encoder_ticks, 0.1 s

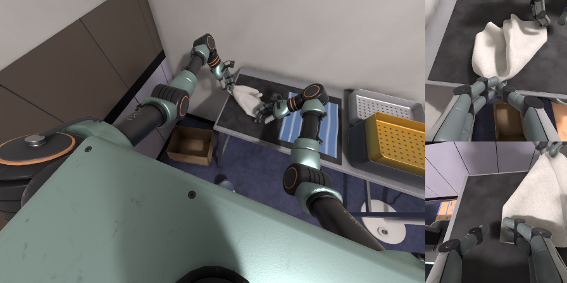R joints 37 -7 66 38 -103 10, 591 -31 828, -10 68 -73, 99 7 -7, 23, tips 0 -21 146, 12 19 147, -12 19 147. L joints 56 5 39 36 -90 0, 711 151 849, 12 -53 -84, -99 -6 -10, 0, tips 0 7 145, 12 -3 145, -12 -3 147. Torso joints 652. Base. Camera 129 9 1393, 41 18 -89, 37 -93 -1
2472,1968,2795,2479,878,2167,23,0,-21,146,12,19,147,-12,19,147,2690,2102,2496,2454,1029,2046,0,0,7,145,12,-3,145,-12,-3,147,652,0,0,2048

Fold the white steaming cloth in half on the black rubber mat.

2472,1969,2790,2479,881,2165,23,0,-20,145,12,19,147,-12,18,146,2691,2102,2493,2454,1030,2045,0,0,-20,128,12,16,135,-12,19,134,652,0,0,2048
